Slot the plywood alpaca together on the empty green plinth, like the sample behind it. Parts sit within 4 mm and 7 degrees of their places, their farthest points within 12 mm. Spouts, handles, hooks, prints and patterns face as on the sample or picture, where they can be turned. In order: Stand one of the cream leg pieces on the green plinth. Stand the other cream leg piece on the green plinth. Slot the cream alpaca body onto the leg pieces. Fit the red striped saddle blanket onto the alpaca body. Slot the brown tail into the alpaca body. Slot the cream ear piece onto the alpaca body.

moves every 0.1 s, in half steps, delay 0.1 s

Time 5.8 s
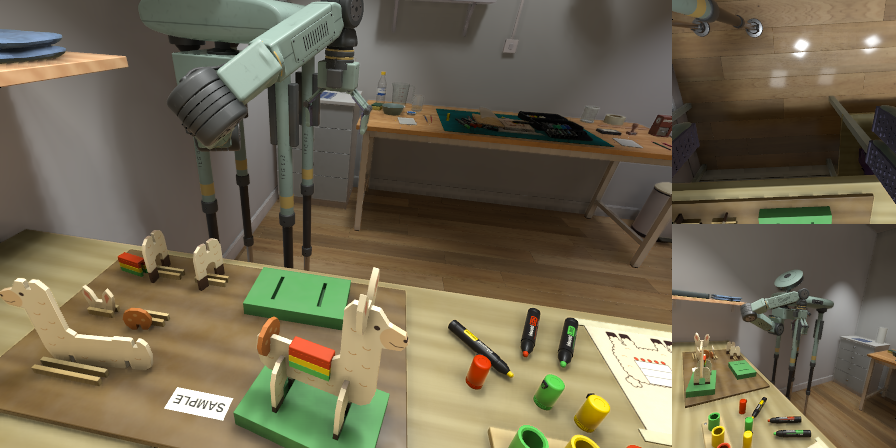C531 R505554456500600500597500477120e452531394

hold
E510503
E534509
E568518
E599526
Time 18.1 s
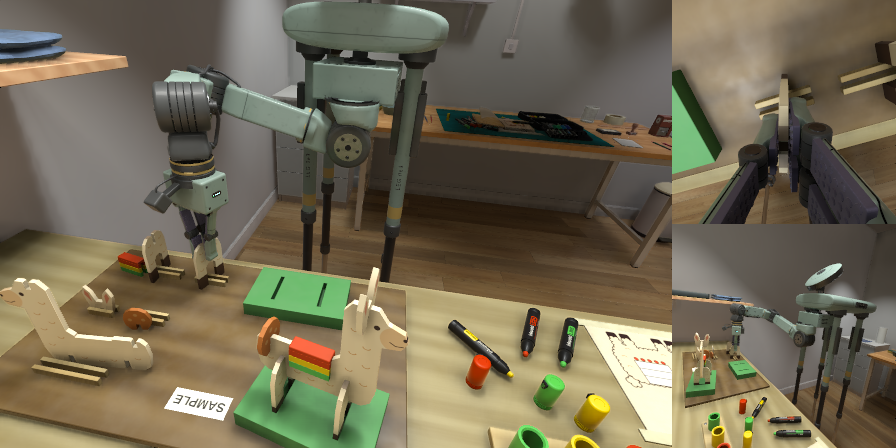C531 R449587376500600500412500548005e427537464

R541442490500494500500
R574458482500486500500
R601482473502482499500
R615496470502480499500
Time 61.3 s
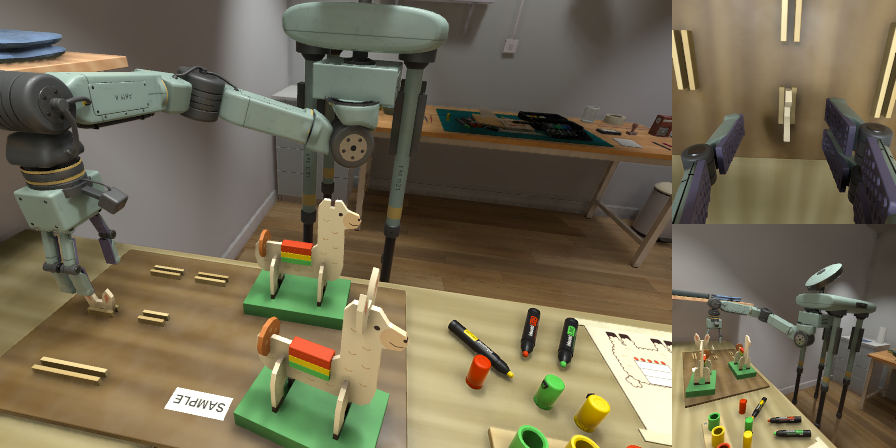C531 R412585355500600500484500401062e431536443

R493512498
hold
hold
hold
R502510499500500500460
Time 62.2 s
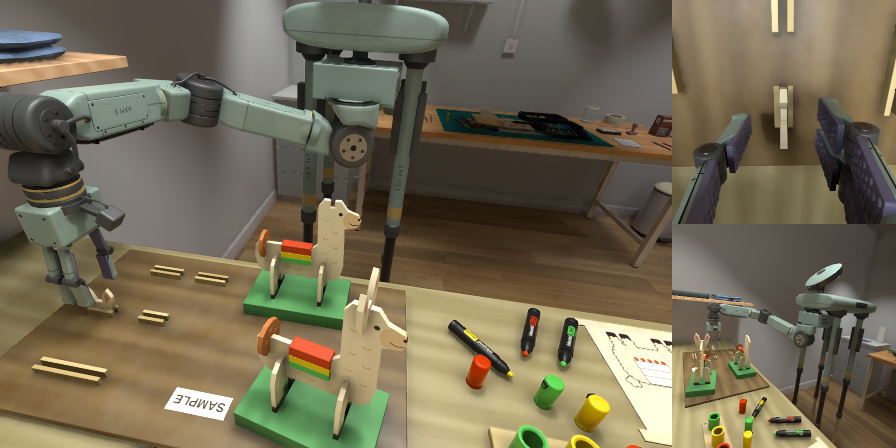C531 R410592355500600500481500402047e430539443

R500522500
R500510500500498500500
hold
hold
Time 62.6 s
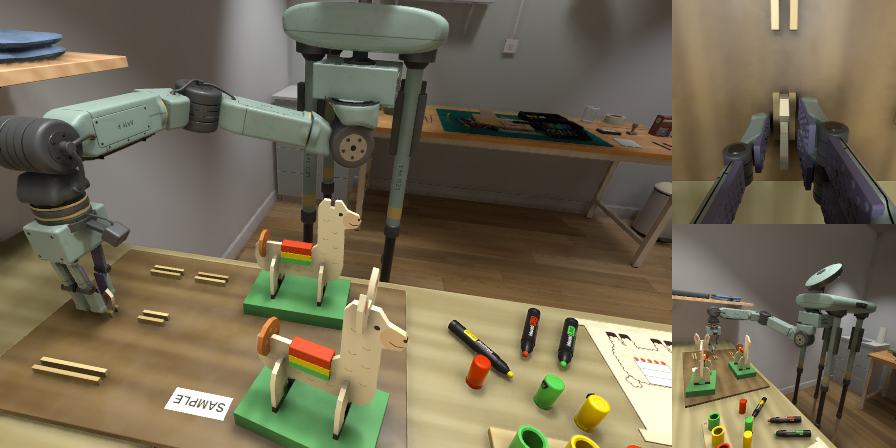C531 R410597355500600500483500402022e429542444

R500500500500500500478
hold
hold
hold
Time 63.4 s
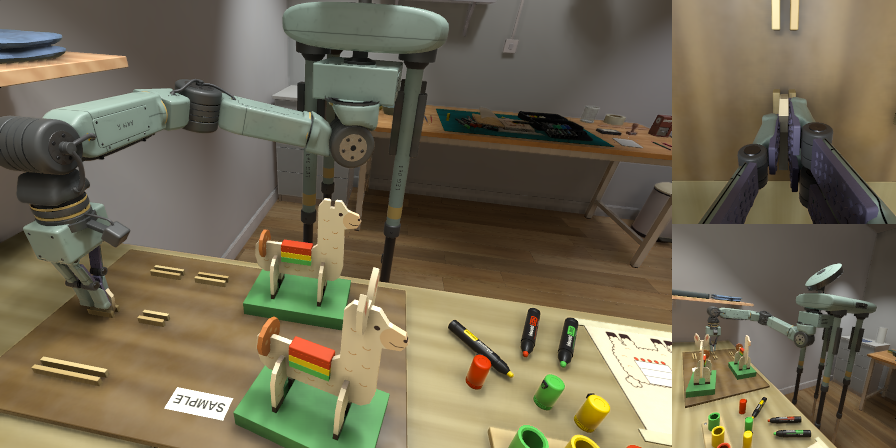C531 R410597355500600500483500401006e429542444

hold
hold
R500486500
R504470500500498500500
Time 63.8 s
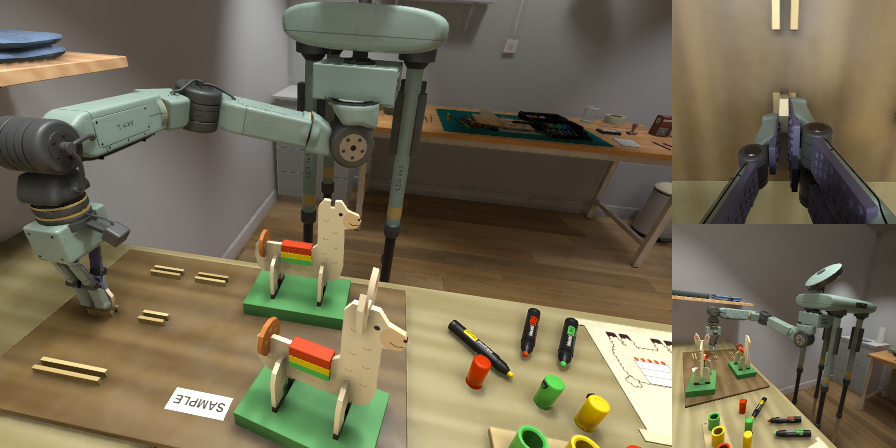C531 R410597355500600500483500401005e429542444

R524450501500490500500
R547440505500478500500
R576434507500464500500
R595436508502454499500
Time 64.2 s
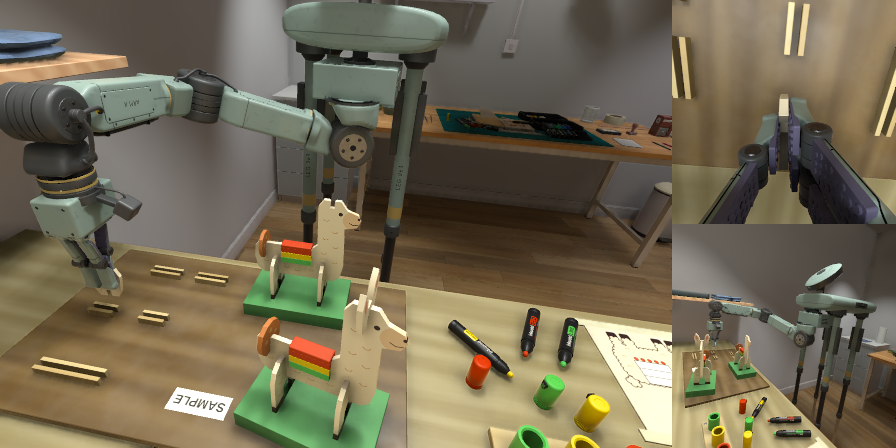C531 R417586356500600499495499400005e430537445

R604438509502448499500
R605440510502448499500
R609436509502448499500
R607436510501448497500
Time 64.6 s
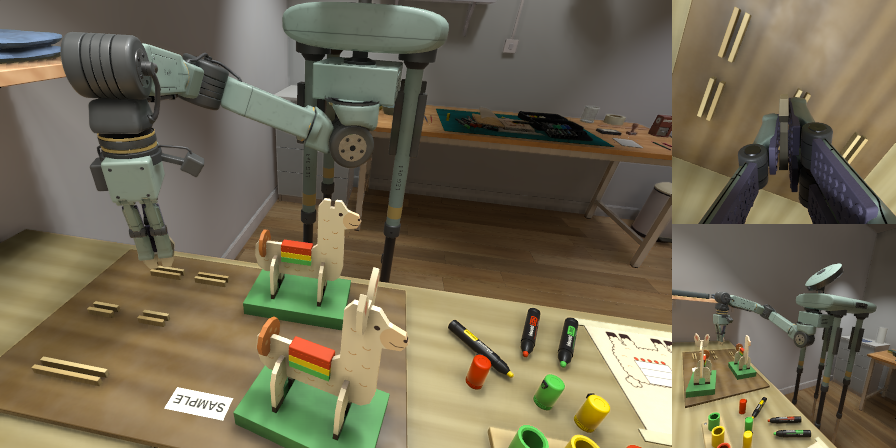C531 R440572358499600500533500405005e432530446

R607438510501448497500e518470485
R608436507499448498500e522466479
R608436507500448500500
R606438508502448499500
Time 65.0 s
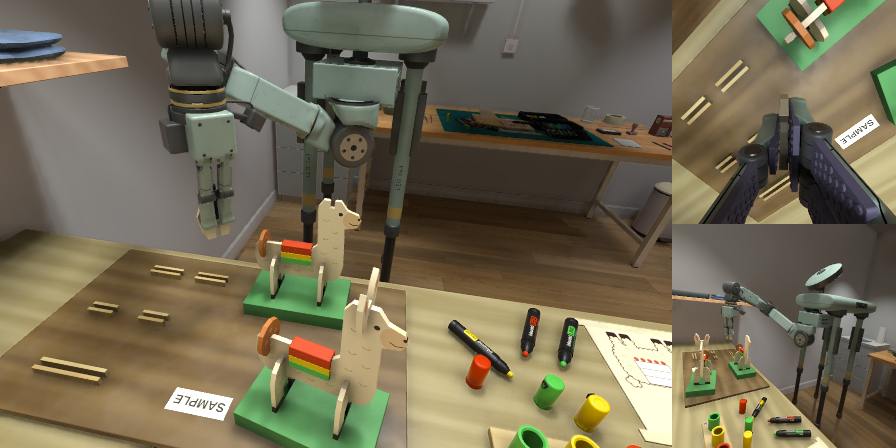C531 R463558360499600499566500425005e436523443

R609438509502448499500
R607438510501448497500
R600442508501452497500
R590450505500456500500
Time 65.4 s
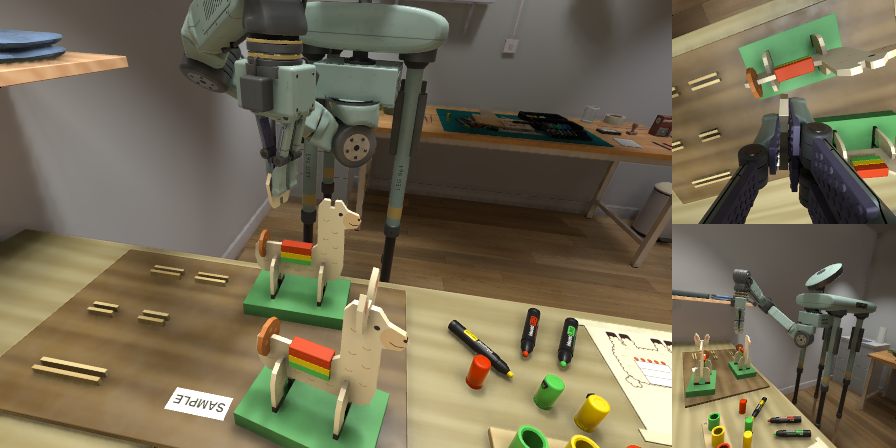C531 R487545362500600500590500456005e442518435

R578468506500462500500e530482467
R562484506499470498500
R537502502499482498500
R517514500502492499500
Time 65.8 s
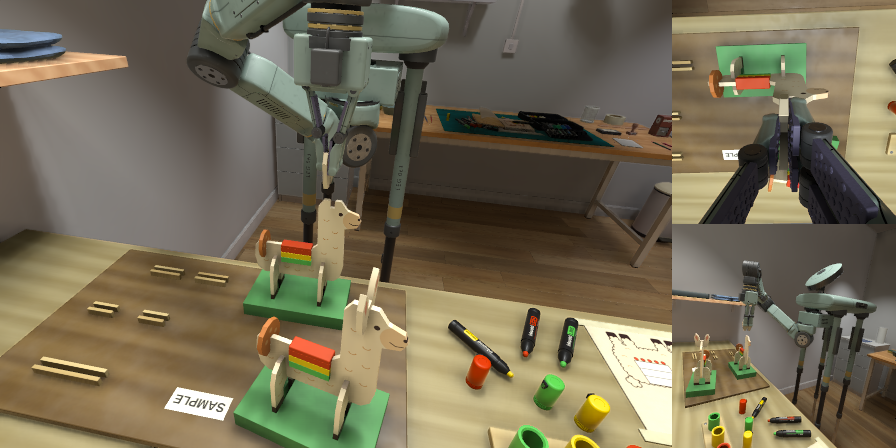C531 R502538363500600499598500480005e449514427

R504512500502496499500
hold
R500500500
hold
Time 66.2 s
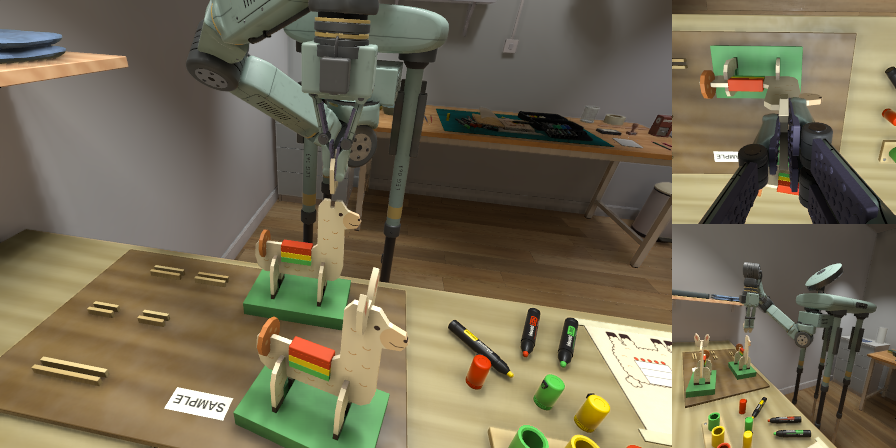C531 R503540363500600500599500483005e449515425

R500502500
R499508498
R501518497499502503500
R501524497
R500526500
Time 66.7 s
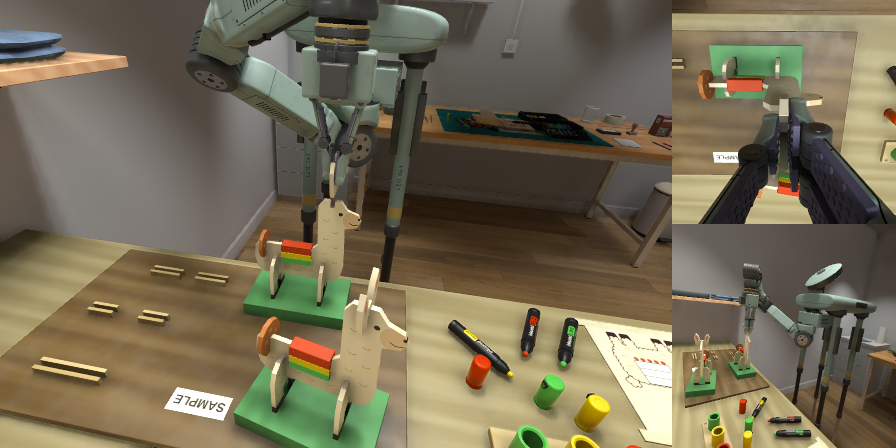C531 R503542363499600500598500482005e448516425

R500524500
R500522500
R500522500
R498522501
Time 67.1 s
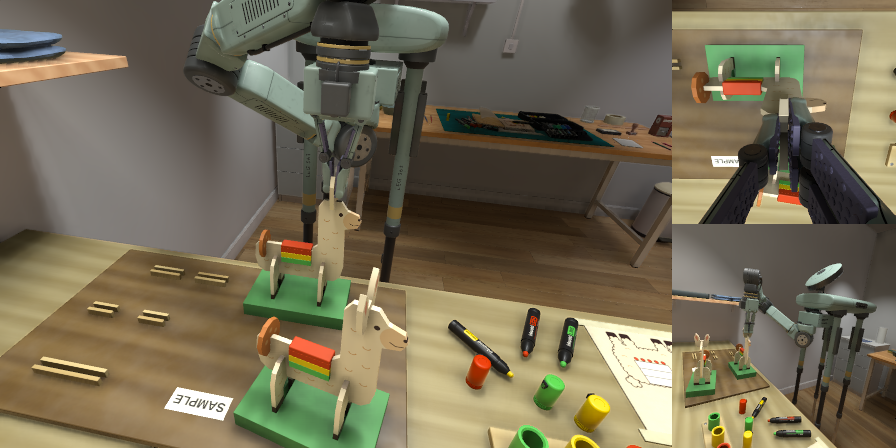C531 R504547363499600499598501482005e447518425

R497522499
R497520499
hold
R498508501
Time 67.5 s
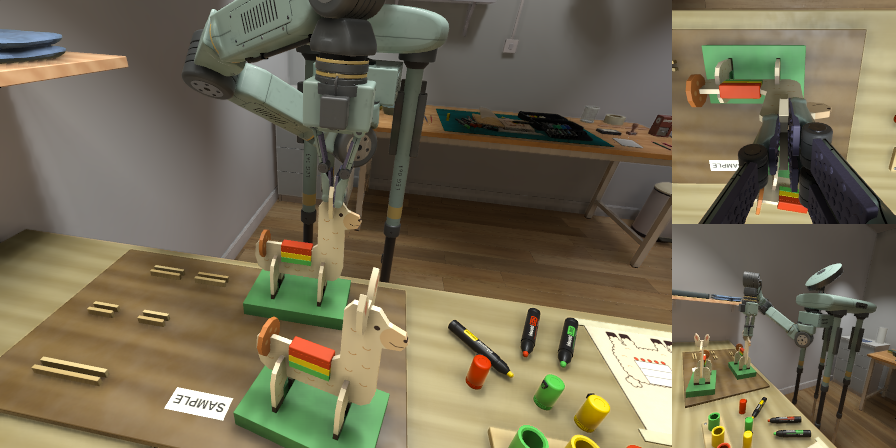C531 R503550363499600500598501482005e446519425

R499508498502500499500
hold
hold
R498504501
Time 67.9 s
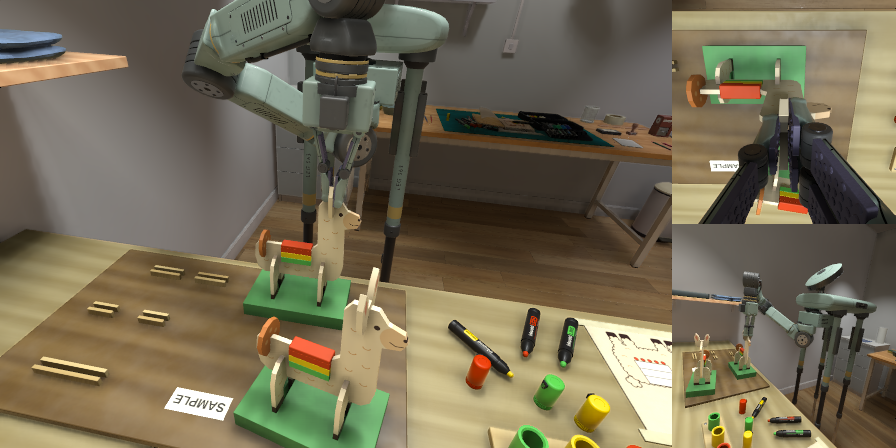C531 R503550363499600500598501482005e446519425

R498500501500500500516
hold
hold
hold
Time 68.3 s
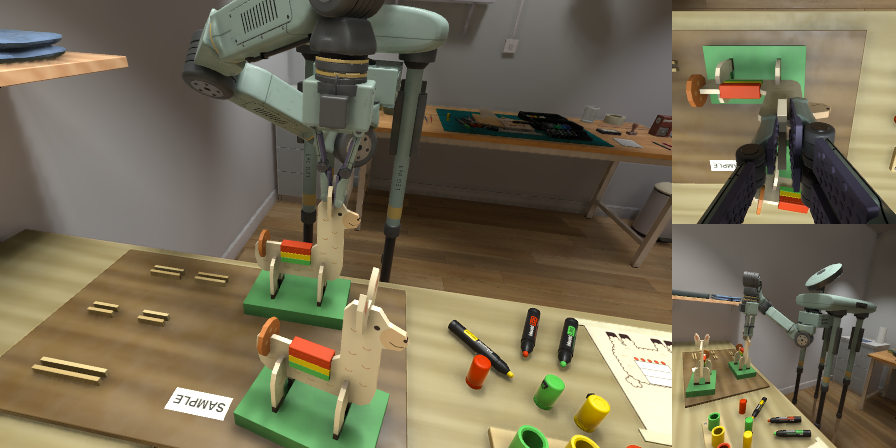C531 R503550363499600500598501482011e446519425

hold
hold
hold
hold
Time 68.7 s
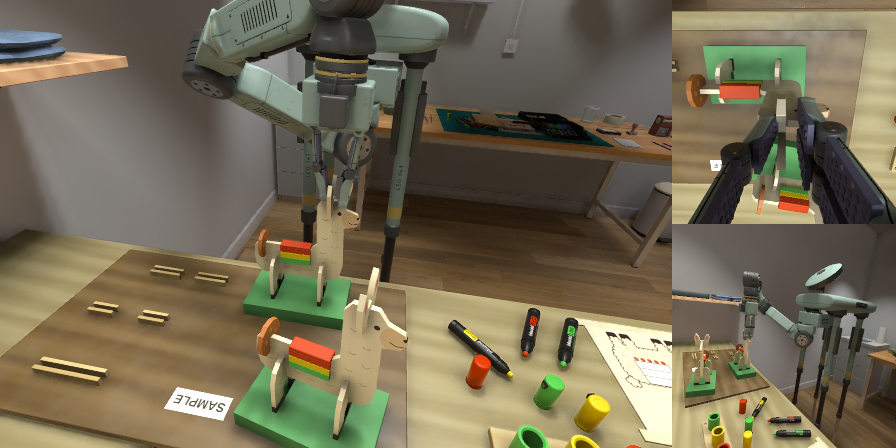C531 R503550363499600500598501482020e446519425

R499488498500500500538
R500472500
R501448502e517474504
R502436510500500500540e518468508
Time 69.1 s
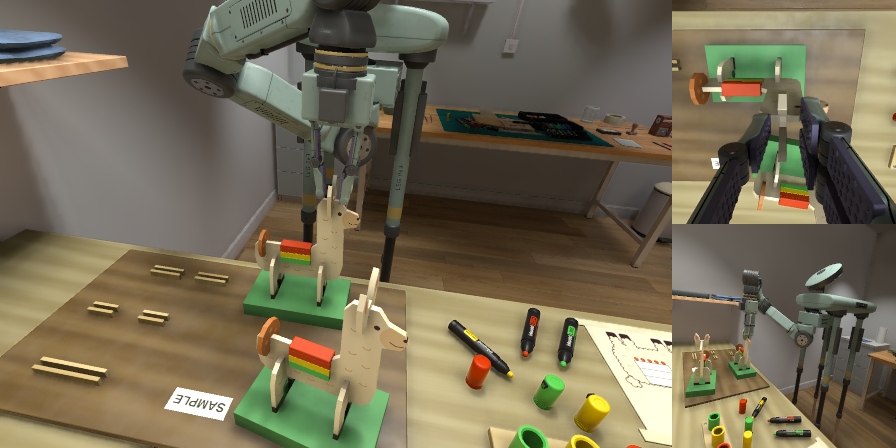C531 R503547363499600500598501482029e447518425

R505448535500500500540e507474519
R507470562500500500535e490484536
R508486585e479494551
R510492597e475498557
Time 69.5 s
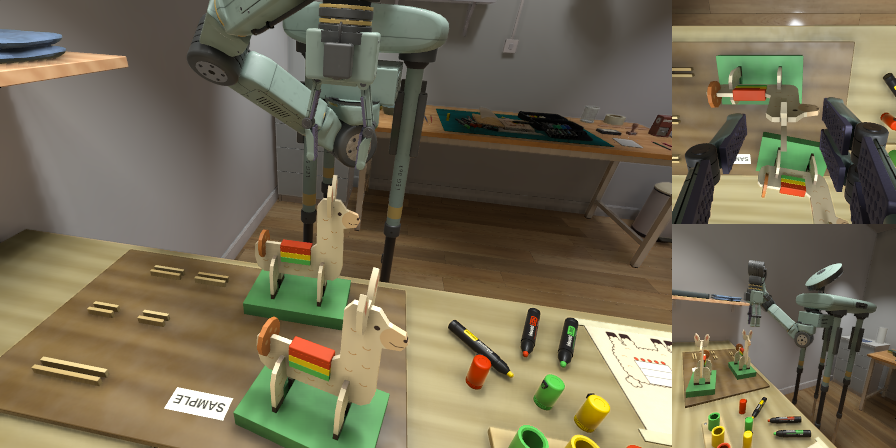C531 R504537370499600499598501482063e448513430

R510496591e478500549
R507498572e485502538
R504500548e491502525
R502500527e495500515
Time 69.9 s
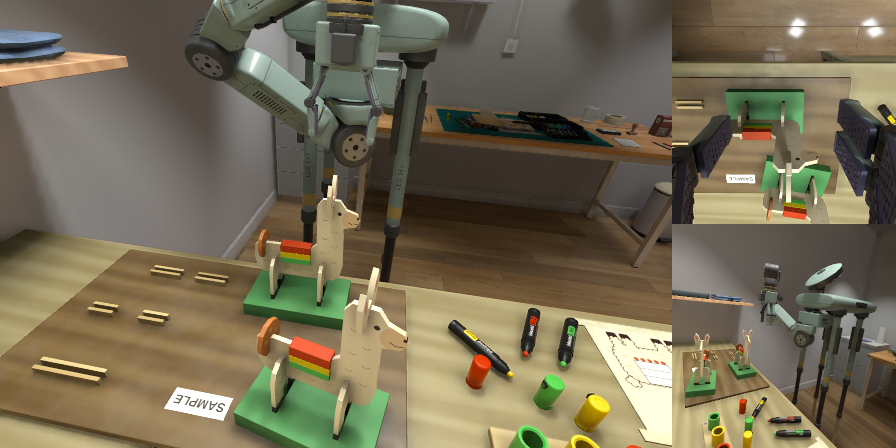C531 R506535389499600499598501482080e443513441

R501500514
hold
hold
hold
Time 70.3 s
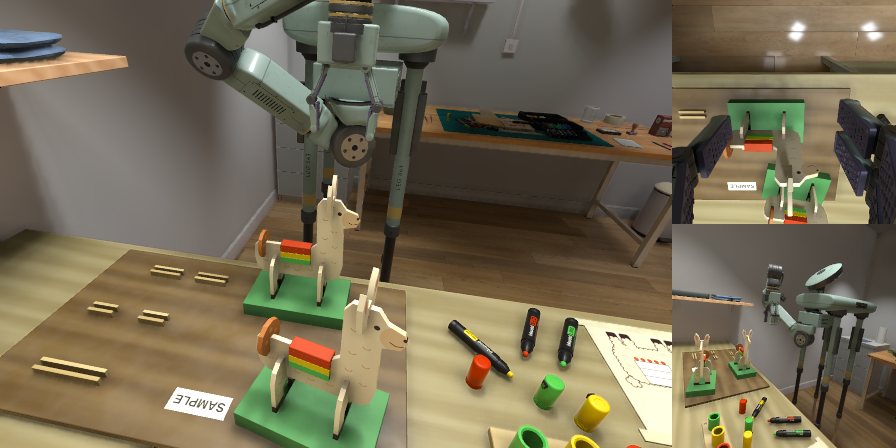C531 R506535393499600499598501482080e442513443

hold
hold
hold
hold
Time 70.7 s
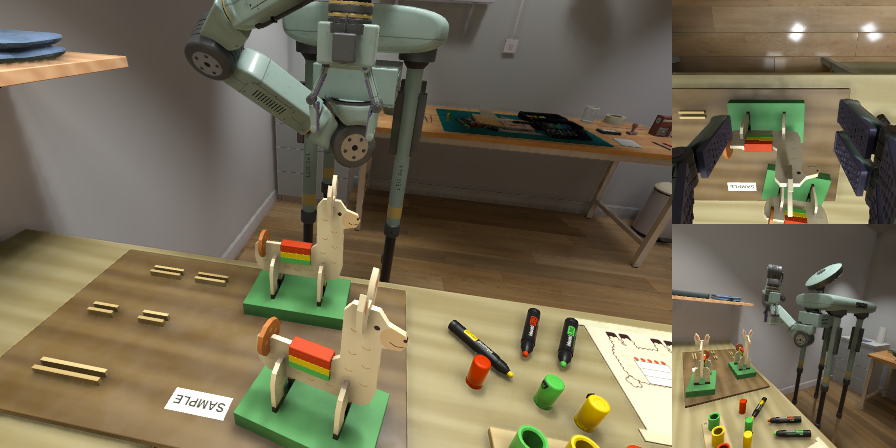C531 R506535393499600500598501482080e442513443

hold
hold
hold
hold
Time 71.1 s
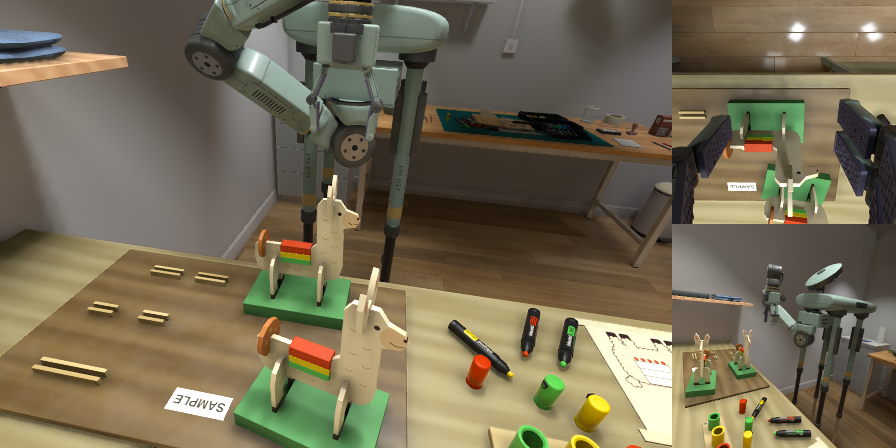C531 R506535393499600500598501482080e442513443

done
